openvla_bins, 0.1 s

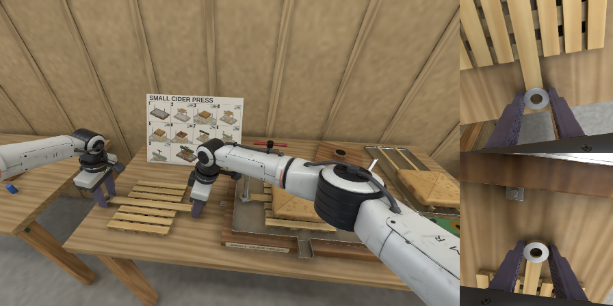R -111 190 636, -25 74 62, -13 61 -78, 40. L -440 164 669, -21 75 63, -14 61 -78, 40. Base. Head 0 38. Camera 1298, 0 -79 -62

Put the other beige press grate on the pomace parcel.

128 128 128 128 128 128 1 128 128 128 128 128 128 59 128 128 128 128 128
